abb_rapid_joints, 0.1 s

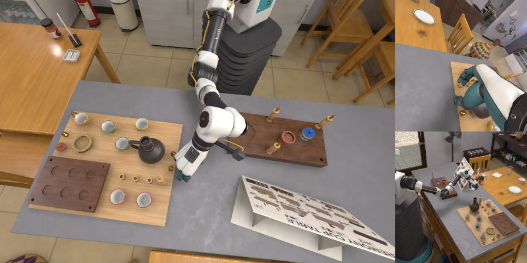R joints 44 44 72 3 -97 52, 481 -643 171, -1 0 -100, 24 -97 -1, 35, tips 15 22 124, 23 72 126, 7 72 125, -10 40 66, -21 39 60. Torso joints 348. Base. Camera 591 -714 791, -32 24 -91, 56 83 3
MoveAbsJ [44.1,43.7,71.7,3.2,-97.1,51.6], vmax, fine, tool0;
g_MoveTo 35.3;
Set_thumb [15.4,21.6,124.4];
Set_index [23.4,72.0,125.5];
Set_middle [6.5,71.7,125.3];
Set_ring [-9.9,40.1,65.8];
Set_little [-20.9,38.8,59.6];
Set_torso [347.7];
Set_base [0.0,0.0,0.0];

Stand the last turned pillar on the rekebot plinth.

MoveAbsJ [43.8,48.5,66.6,6.7,-92.5,50.7], vmax, fine, tool0;
g_MoveTo 35.7;
Set_thumb [15.4,21.7,124.4];
Set_index [23.8,72.4,125.5];
Set_little [-20.6,38.8,59.8];
Set_base [-0.2,0.0,0.0];
